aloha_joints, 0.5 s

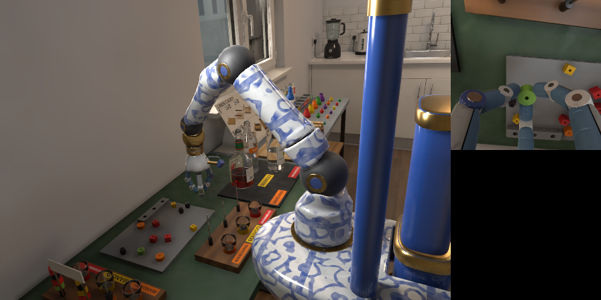R joints 4 36 -14 101 11 44 -91, 521 -124 120, 1 -1 -100, 39 92 0, 18, tips 0 -16 146, 16 9 146, -14 8 146. Torso joints 536. Base. Camera -103 709 707, 48 -79 -39, -87 -48 -9
[0.077, 0.626, -0.241, 1.764, 0.197, 0.762, -1.589, 0.13, 0.000, -0.016, 0.146, 0.016, 0.009, 0.146, -0.014, 0.008, 0.146, 0.536, 0.000, 0.000, 0.000]

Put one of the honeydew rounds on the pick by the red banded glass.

[0.172, 0.391, -0.301, 2.001, 0.158, 0.767, -1.640, 0.03, 0.000, -0.013, 0.145, 0.011, 0.007, 0.144, -0.009, 0.005, 0.144, 0.535, 0.000, 0.000, 0.000]
